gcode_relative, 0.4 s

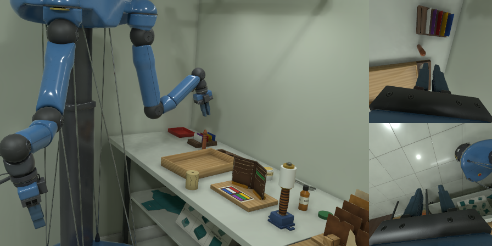R 460 -574 907, 8 23 -97, -88 47 4, 38. L 197 622 999, 13 28 -95, 40 86 30, 14. Base. Camera 1382 -1145 1464, -58 78 -24, 79 61 6

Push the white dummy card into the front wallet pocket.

T2 G91 G1 X-51.6 Y38.0 Z-61.6 A-8.2 B3.9 C1.7 S14.0
